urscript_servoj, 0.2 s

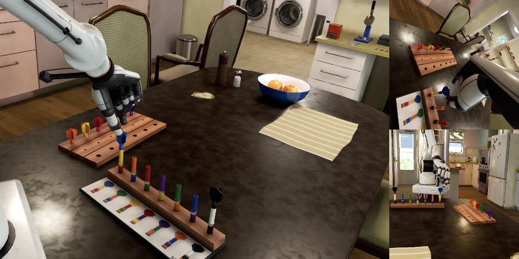R joints -28 -14 141 29 15 -69, 451 237 187, 27 -12 -96, 53 85 4, 26, tips 21 33 177, 22 100 178, 9 62 103, -14 58 88, -31 57 82. Torso joints 460. Camera 102 -638 659, 50 74 -45, 85 -51 11
servoj([-0.4863, -0.2400, 2.4591, 0.5128, 0.2591, -1.2052])
rq_move(206)
set_thumb([0.021, 0.033, 0.177])
set_index([0.022, 0.100, 0.178])
set_middle([0.009, 0.062, 0.103])
set_ring([-0.014, 0.058, 0.088])
set_little([-0.031, 0.057, 0.082])
set_torso([0.460])

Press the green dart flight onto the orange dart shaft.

servoj([-0.5544, -0.1943, 2.3595, 0.2318, 0.3030, -0.8898])
rq_move(208)
set_thumb([0.021, 0.034, 0.177])
set_index([0.021, 0.100, 0.178])
set_middle([0.009, 0.062, 0.105])
set_ring([-0.014, 0.058, 0.091])
set_little([-0.030, 0.056, 0.083])
